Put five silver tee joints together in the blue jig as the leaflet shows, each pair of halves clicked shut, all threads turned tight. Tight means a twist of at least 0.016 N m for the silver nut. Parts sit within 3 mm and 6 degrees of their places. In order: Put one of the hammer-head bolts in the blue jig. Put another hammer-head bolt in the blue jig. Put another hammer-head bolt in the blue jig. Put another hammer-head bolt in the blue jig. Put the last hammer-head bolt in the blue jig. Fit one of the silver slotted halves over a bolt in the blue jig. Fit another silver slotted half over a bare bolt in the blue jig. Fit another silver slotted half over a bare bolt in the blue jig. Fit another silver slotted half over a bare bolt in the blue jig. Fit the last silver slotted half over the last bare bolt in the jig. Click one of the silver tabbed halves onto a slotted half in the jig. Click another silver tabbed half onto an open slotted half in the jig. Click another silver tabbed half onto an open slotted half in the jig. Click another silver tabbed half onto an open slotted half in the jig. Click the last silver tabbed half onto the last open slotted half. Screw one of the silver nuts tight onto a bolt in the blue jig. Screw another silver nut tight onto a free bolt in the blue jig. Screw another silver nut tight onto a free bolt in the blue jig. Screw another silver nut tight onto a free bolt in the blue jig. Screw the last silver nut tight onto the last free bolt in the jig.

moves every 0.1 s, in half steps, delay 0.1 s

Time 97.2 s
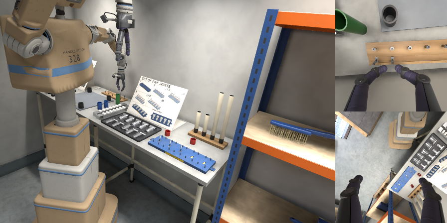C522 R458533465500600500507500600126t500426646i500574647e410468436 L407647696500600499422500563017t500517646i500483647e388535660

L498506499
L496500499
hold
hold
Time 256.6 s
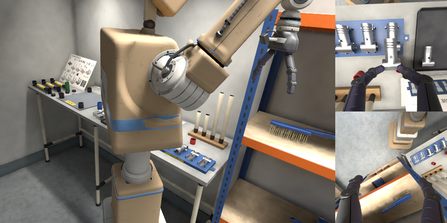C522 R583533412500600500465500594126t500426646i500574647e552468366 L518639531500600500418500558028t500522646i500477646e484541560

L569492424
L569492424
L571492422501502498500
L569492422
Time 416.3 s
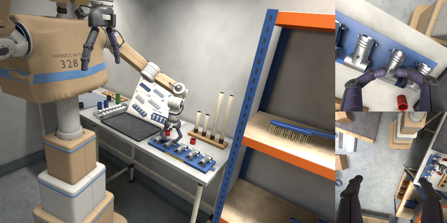C522 R454531408500600500538500593126t500426646i500574647e400466395 L518655511500600500401500512017t500517630i500483631e480566544

L496496501500514500500
L496496501501538498500i500505500
L496496501501564498500t500501500i500501499
L496496501500588500500t500500498i500504497
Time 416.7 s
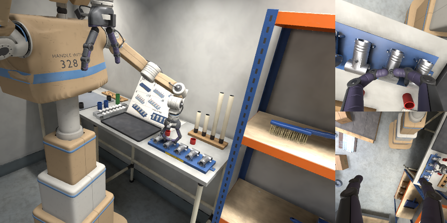C522 R454531408500600500538500593126t500426646i500574647e400466395 L518655511501600500408500539009t500513630i500487631e480566545

L498496501500604500500t500498498i500506496
L498496501500610500500t500496498i500506497
L496496499500612500500
L496496501500612500500
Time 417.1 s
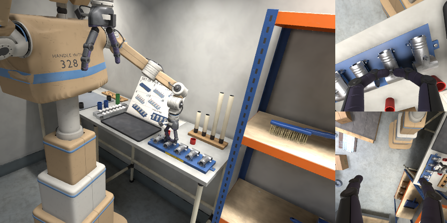C522 R454531408500600500538500593126t500426646i500574647e400466395 L518655511501600500464500593006t500512629i500489629e482563544

L498496501500610500500
L498496501500610500500i500505498
L496496501500612500500
L496496501500610500500
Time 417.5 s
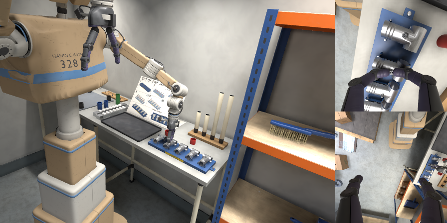C522 R454531408500600500538500593126t500426646i500574647e400466395 L518655512501600500545500589006t500512629i500489629e483560544

L496496501500610500500
L496496501500610500500
L496496499500612500500
L496496499500612500500
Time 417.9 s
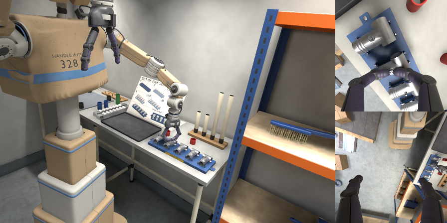C522 R454531408500600500538500593126t500426646i500574647e400466395 L518655512500600500596500527006t500512629i500490629e485557544

L496496499500612500500
L498496501500612500500
L496498501500612500500
L496498501500612500500
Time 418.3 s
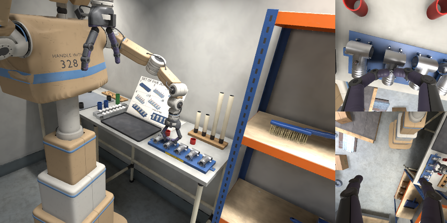C522 R454531408500600500538500593126t500426646i500574647e400466395 L518655512500600500585500447006t500512629i500489630e486554543

L498496499500612500500
L498496499500614500500
L498496499498612499500
L496496501498612499500
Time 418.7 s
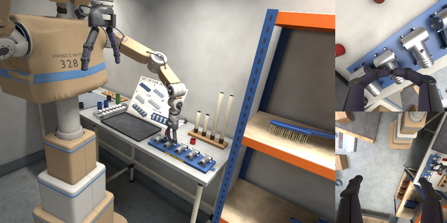C522 R454531408500600500538500593126t500426646i500574647e400466395 L519655511500600500517500401006t500512629i500489630e487550541

L496496501500610500500
L496496501500612500500
L498496501500604500500
L498496501500564500500
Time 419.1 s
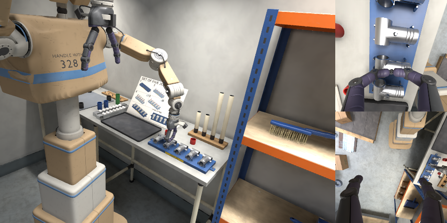C522 R454531408500600500538500593126t500426646i500574647e400466395 L518655512500600500440500420006t500512629i500490630e489546539

hold
L496498501
hold
Li500504499
L496498501498496499500t500499500i500501500
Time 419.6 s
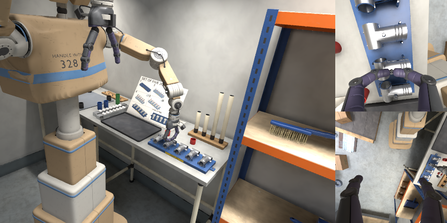C522 R454531408500600500538500593126t500426646i500574647e400466395 L518655511500600500432500427005t500512629i500490630e489545538

L496498501500486500500t500501500i500499500
L496496501500462500500t500504500i500497500
L496494501501438498500t500505500i500495500
L498494501501416498500i500496500
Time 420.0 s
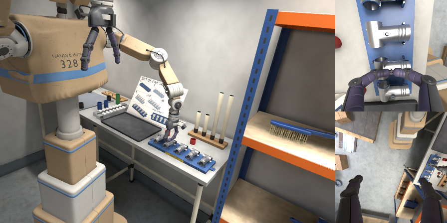C522 R454531408500600500538500593126t500426646i500574647e400466395 L518655511500600500448500415009t500514629i500488630e489546540

L498494501500402500500i500497500
L496496501500398500500i500498500
L496496499500396500500t500500501i500498501
L496496501500396500500
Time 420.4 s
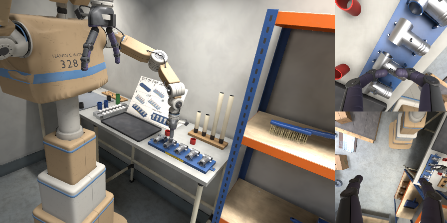C522 R454531408500600500538500593126t500426646i500574647e400466395 L518654511500600500517500401016t500517629i500485630e488550542

L496496501500396500500
L496496501500398500500
L496496501500396500500
L496496499500396500500
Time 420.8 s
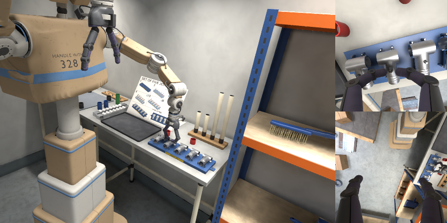C522 R454531408500600500538500593126t500426646i500574647e400466395 L518654512500600499581500442016t500517630i500484631e486554544

L496496499502398501500
L496498501502398501500
L496496501500396500500
L496496501500394500500
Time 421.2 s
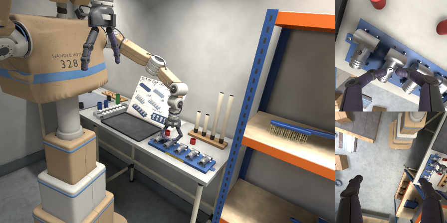C522 R454531408500600500538500593126t500426646i500574647e400466395 L518654512500600500599500515016t500517630i500484631e485557544

L496496501500398500500
L496498499500396500500
L496498501500398500500
L496498499500400500500
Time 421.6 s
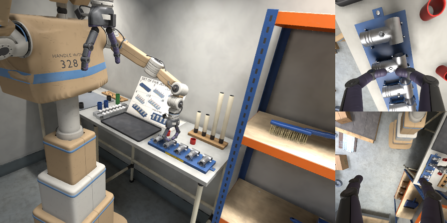C522 R454531408500600500538500593126t500426646i500574647e400466395 L518654511500600499560500580016t500517630i500484631e483560545

L496498501500398500500
L496498501500398500500
L496500501502404501500
L496500499500442500500
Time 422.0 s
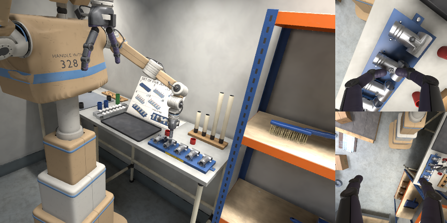C522 R454531408500600500538500593126t500426646i500574647e400466395 L518655512500600500488500599016t500517630i500484631e482563544

L496498499500478500500
Lt500501500
hold
L496496501t500495500i500505500
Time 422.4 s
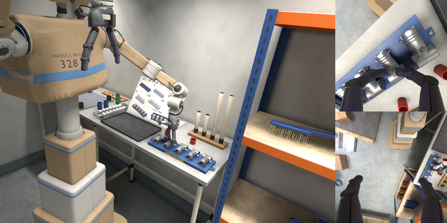C522 R454531408500600500538500593126t500426646i500574647e400466395 L518655512500600500470500595016t500517630i500484630e482563544

Lt500495500
Li500505500
Lt500497500i500505500
Lt500502500i500505500
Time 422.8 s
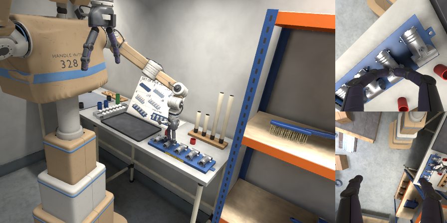C522 R454531408500600500538500593126t500426646i500574647e400466395 L518655512500600500471500596008t500512630i500488631e482563544

Lt500500499i500502498
Lt500498498i500504497
L496498501501510498500
L496496501501526498500t500496499i500504499
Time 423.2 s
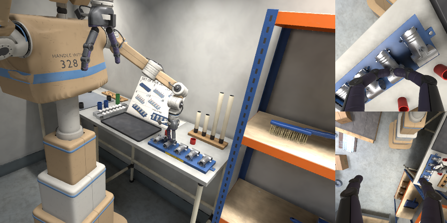C522 R454531408500600500538500593126t500426646i500574647e400466395 L518655511500600500472500596006t500513629i500490630e482563544

L496496501500546500500
L498496501500564500500
L496496501500570500500i500504498
L496498501500562500500
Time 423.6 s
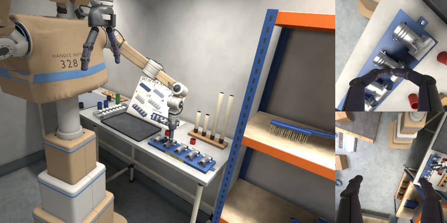C522 R454531408500600500538500593126t500426646i500574647e400466395 L518655512501600500509500600005t500512629i500490630e482562545

L498498501500540500500
hold
hold
hold
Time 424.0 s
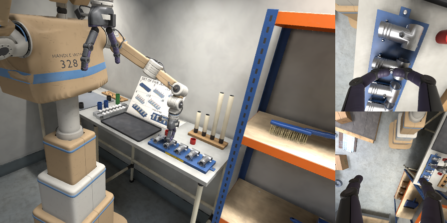C522 R454531408500600500538500593126t500426646i500574647e400466395 L519655512500600500533500594005t500512629i500490630e483561544

L496498501500510500500
L496498501500524500500
L496498501500540500500
L496498501500550500500
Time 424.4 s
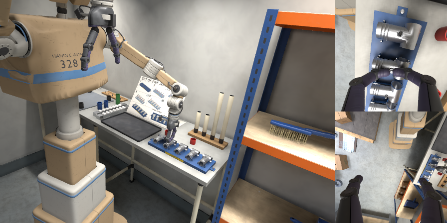C522 R454531408500600500538500593126t500426646i500574647e400466395 L518655512500600500544500590005t500512629i500490630e483561544

L496496501500554500500
L498496501500556500500
L498498501498558499500
L496498501498558499500
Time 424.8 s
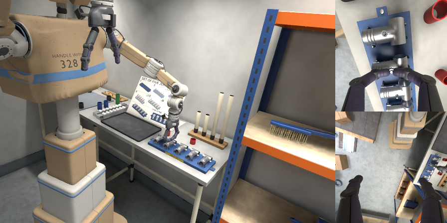C522 R454531408500600500538500593126t500426646i500574647e400466395 L518655511500600500577500564005t500512629i500490630e484559544

L496498501500554500500
L496498501500556500500
L496498501500556500500
L498496501501556498500
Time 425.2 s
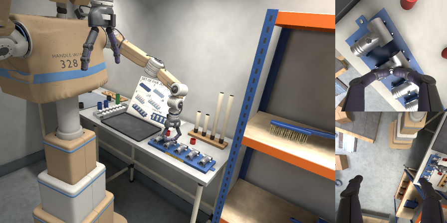C522 R454531408500600500538500593126t500426646i500574647e400466395 L518655512500600500596500527005t500511629i500490630e485558544

L496496499501556498500
L496498501500556500500
L496498501500556500500
L498498501500556500500
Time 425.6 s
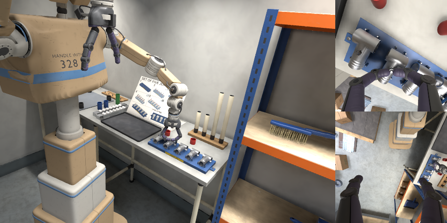C522 R454531408500600500538500593126t500426646i500574647e400466395 L518655512500600500599500486005t500511629i500490630e485556543

L498498501500556500500t500497499i500506498
L496496499500556500500
L496496499500556500500t500496498i500507497
L496498501500556500500t500495497i500508496
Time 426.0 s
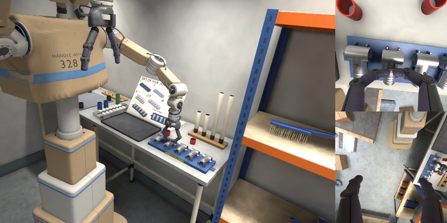C522 R454531408500600500538500593126t500426646i500574647e400466395 L518655511500600500584500446005t500512630i500490631e486554543

L498498501500556500500t500494497i500510495
L498498501500556500500
L498498501498554499500t500493496i500512493
L498498501498556499500
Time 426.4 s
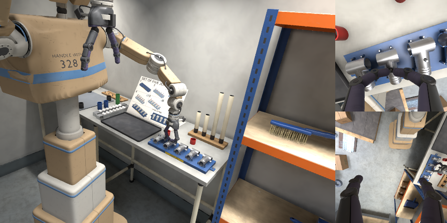C522 R454531408500600500538500593126t500426646i500574647e400466395 L518655511500600500555500416006t500512630i500489631e487552542

L498498501500556500500
L498500501500556500500
L498498501500558500500
L498498501500556500500
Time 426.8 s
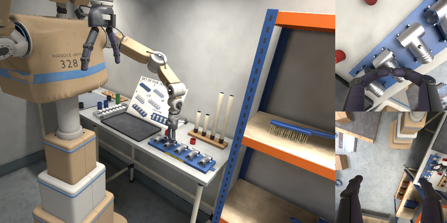C522 R454531408500600500538500593126t500426646i500574647e400466395 L518655512500600500516500401005t500511629i500490631e487550541

L498498499500556500500
L496498499500554500500
L496500499498556499500
L498496501500482500500
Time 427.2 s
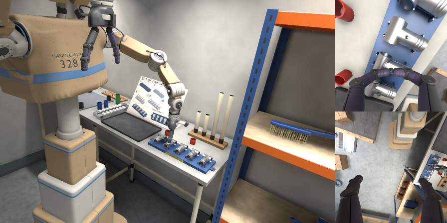C522 R454531408500600500538500593126t500426646i500574647e400466395 L518654512500600500474500403006t500511629i500489631e488548540

hold
L498498501
hold
hold
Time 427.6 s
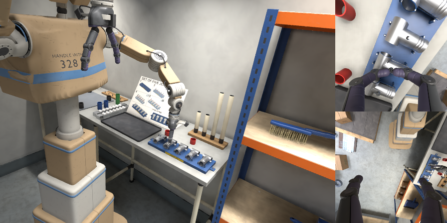C522 R454531408500600500538500593126t500426646i500574647e400466395 L518654512500600500487500401005t500511630i500490631e488549541

L496500501500528500500
L496502501500550500500
L496500499500540500500
L498500499
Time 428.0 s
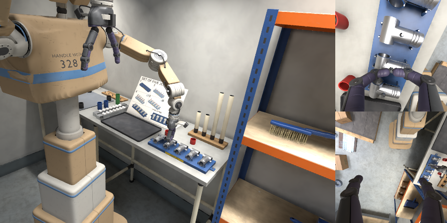C522 R454531408500600500538500593126t500426646i500574647e400466395 L518654512500600501464501407006t500512630i500489631e488548540

hold
hold
L498496501
hold
hold
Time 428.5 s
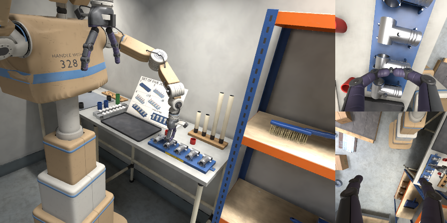C522 R454531408500600500538500593126t500426646i500574647e400466396 L518654512500600501463500407006t500512630i500489631e488548540

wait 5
Lt500495497i500509495
L496498501t500499499i500503499
L496500499t500501500i500499500
Lt500504500i500496500
Lt500506501i500493500
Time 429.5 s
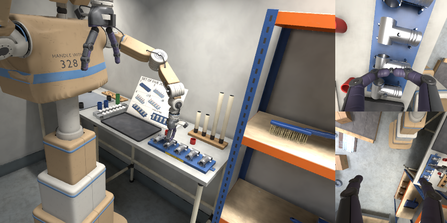C522 R454531408500600500538500593126t500426646i500574647e400466395 L518655512500600501463500407008t500513630i500489631e488548540

Lt500505500i500493500
Li500496500
Lt500501500
hold
L498494501
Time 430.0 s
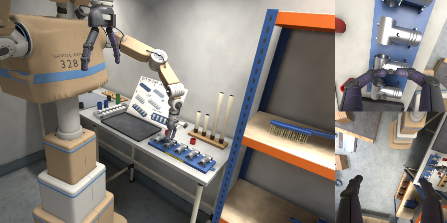C522 R454531408500600500538500593126t500426646i500574647e400466395 L518655511500600501463500407019t500518630i500483631e488548540

L498486501
L496474501
L496462501
L496452501
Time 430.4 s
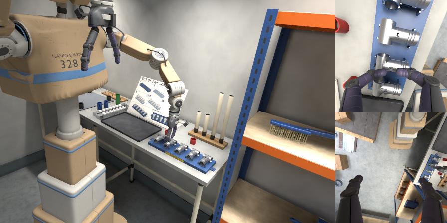C522 R454531408500600500538500593126t500426646i500574647e400466395 L518650511500600500463500407019t500518630i500483631e489544542

L496448501
L496458501498500499500
L498472501
L498484501
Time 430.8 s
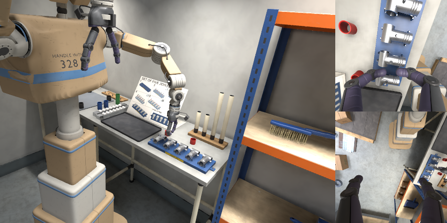C522 R454531408500600500538500593126t500426646i500574647e400466395 L518642512501600500463500407019t500518630i500483631e491538546

hold
hold
hold
B497502504
B490509516
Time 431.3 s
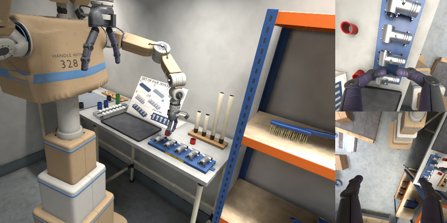C522 R454531408500600500538500593126t500426646i500574647e400466396 L518641512500600500463500407019t500518630i500483631e490538547

B480517531
B472523544
B465528554
B461531560
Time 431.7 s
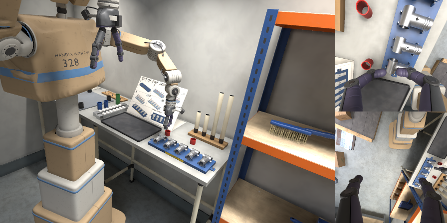C522 R456531426500600500528500596126t500426646i500574647e403465411 L509641536500600500473500404019t500518630i500483631e475538573

B461532561
B464530556
B467527550
B475520538
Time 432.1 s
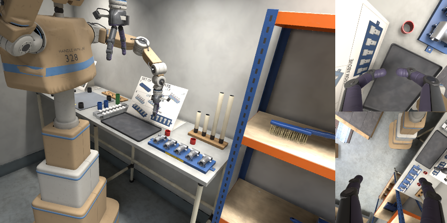C522 R454531458500600500511500599126t500426646i500574647e406466432 L487642575500600499490500401019t500518630i500483631e449538603

B486512523
hold
hold
hold
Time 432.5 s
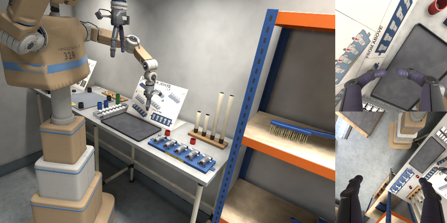C522 R453531467500600500505500600126t500426646i500574647e406466437 L479641586500600500496500400019t500518630i500483631e442538609

hold
hold
hold
hold
